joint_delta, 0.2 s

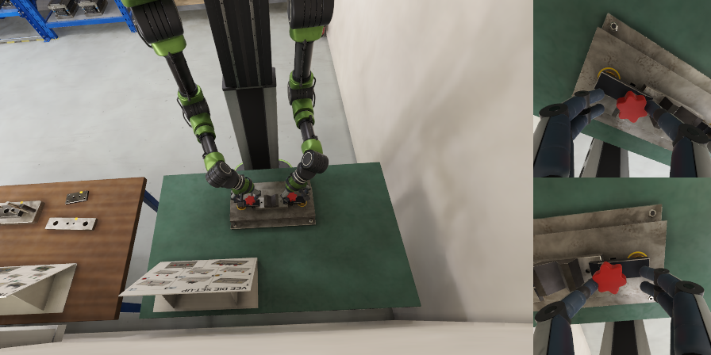R joints -19 -6 102 38 -82 109, 406 -40 967, 0 0 -100, -2 -100 0, 56, tips 0 -41 146, 12 32 147, -12 32 147. L joints 3 -13 108 38 -82 109, 407 172 968, 0 0 -100, 38 -92 0, 55, tips 0 40 146, 12 -33 147, -12 -32 147. Torso joints 830. Base. Camera 868 90 1997, -48 -3 -88, 4 100 -6

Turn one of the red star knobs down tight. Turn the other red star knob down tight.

R523527474502490485485t500509499i500500500m500499500 L508466527502497488486t500491499i500500500m500499500 B500500500
